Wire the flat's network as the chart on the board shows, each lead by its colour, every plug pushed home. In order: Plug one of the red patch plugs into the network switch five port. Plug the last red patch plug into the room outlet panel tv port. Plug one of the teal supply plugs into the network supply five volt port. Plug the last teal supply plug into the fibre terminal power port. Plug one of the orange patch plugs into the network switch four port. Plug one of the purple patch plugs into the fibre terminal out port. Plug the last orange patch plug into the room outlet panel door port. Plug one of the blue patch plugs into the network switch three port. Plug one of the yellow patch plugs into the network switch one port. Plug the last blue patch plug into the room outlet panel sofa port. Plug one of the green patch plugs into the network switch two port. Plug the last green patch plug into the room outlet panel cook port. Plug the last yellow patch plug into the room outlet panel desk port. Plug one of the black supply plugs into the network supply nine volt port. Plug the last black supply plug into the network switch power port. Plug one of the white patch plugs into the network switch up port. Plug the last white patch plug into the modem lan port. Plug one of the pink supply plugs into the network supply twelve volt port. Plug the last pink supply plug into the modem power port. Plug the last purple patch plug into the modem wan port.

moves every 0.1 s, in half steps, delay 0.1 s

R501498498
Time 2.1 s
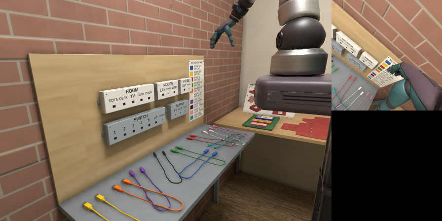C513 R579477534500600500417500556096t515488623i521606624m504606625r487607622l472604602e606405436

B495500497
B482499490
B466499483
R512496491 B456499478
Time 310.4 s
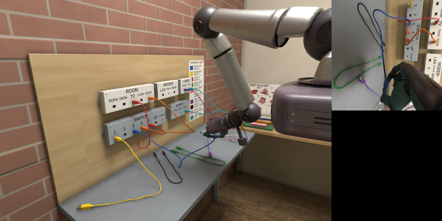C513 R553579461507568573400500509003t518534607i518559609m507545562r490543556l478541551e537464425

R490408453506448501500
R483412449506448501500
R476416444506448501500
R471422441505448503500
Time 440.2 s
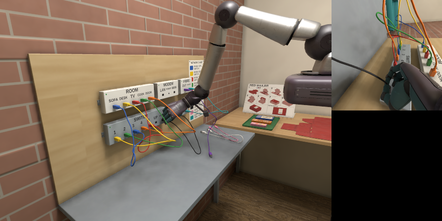C513 R497572489442567546438500421000t519538604i523550606m506544569r490541561l478540555e563454461

hold
R484494515t500508498m500500498r500501499
R489494513t499504500i499496499m500500501r500501500
R494494508t498495502i498507501m500500504r500500502l501500502
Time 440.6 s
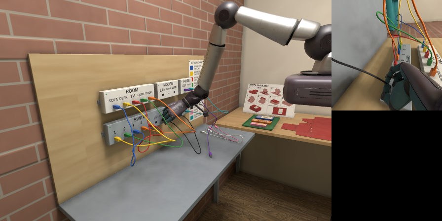C513 R497572489442567546439500421000t519538604i521551606m506544568r490541560l478540555e563454461

R498496504t498490503i497515502m500500506l500500502
R503498499t498488504i498515501m500500505r500500502
R507498495t499492502i497514502r500500502l500500502
R513498491t499497500i498505500r500500502
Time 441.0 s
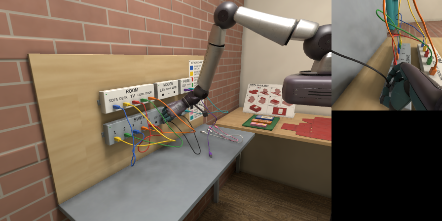C513 R496572490441567546438500421011t517528607i518566607m506543574r490541563l478540557e563454461

R521484484t500499499i499500500r500500502
R534472476i500498500l501500501
R554452466r500499501
R573434464r500499501
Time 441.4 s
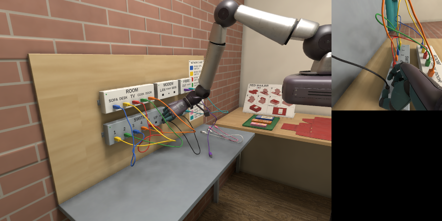C513 R500570487441567546438500421014t517527606i517568607m506543574r490541565l479540559e564449459

R598426472l500499501
R617426483
R632430493498502499500
R639436498
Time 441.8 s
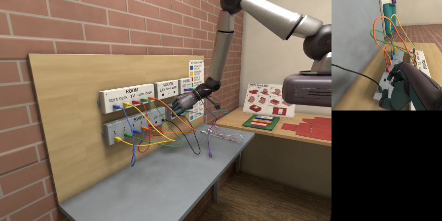C513 R514559483441567546438500421014t517527606i517568607m506543574r490540566l479539560e572437457

R642440504500504500500
R644446510500504500500
R645452517500504500500
R646460524500504500500
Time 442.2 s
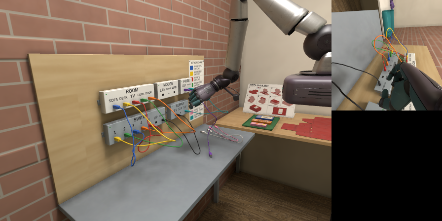C513 R536549483442567547437500422014t517527606i517568607m506543574r490540566l479539560e582427459

R644470537500504500500
R643480549500504500500
R639492561498504499500
R635504570498504499500
